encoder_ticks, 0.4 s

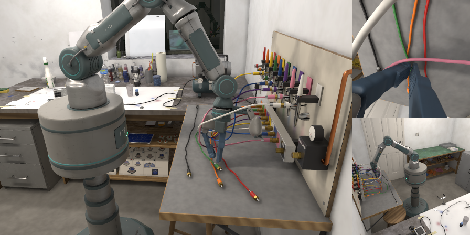R joints 12 49 99 155 -36 -77, 563 -175 883, -8 -23 -97, 99 -8 -7, 3. Torso joints 266. Base. Camera 545 -966 1363, -14 91 -38, 99 13 -4
2184,2610,3179,3812,1642,1177,3,266,0,0,2048

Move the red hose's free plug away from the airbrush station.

2182,2608,3181,3818,1642,1008,7,266,0,0,2048
